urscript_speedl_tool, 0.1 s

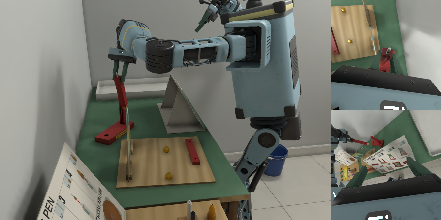R 187 186 1683, -63 68 -38, -7 43 90, 110. L -199 337 1179, -19 91 -36, -96 -9 28, 26. Base. Camera 652, 0 38 93, 100 1 0

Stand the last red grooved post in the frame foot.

speedl(in_tool([0.000, 0.000, 0.000, 0.00, 0.00, 0.00]), a=5) # right
rq_move(0) # right
speedl(in_tool([-0.047, 0.168, 0.001, -0.03, 0.66, 0.28]), a=5) # left
rq_move(255) # left
set_base([0.000, 0.000, 0.00])
